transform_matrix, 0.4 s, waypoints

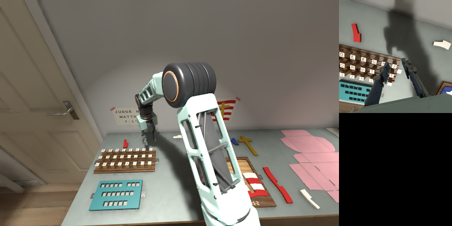R 511 252 909, 0 -1 -100, 52 -86 1, 43. Base. Camera 7 135 1491, 80 0 -60, 0 -100 0
matrix: 0.856 0.517 -0.004 0.511 0.517 -0.856 -0.009 0.252 -0.008 0.006 -1.000 0.909; gripper: 0.043
base: 0.000 0.000 0.000

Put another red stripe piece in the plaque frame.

matrix: 0.980 0.201 0.004 0.546 0.201 -0.980 -0.005 0.389 0.003 0.005 -1.000 0.886
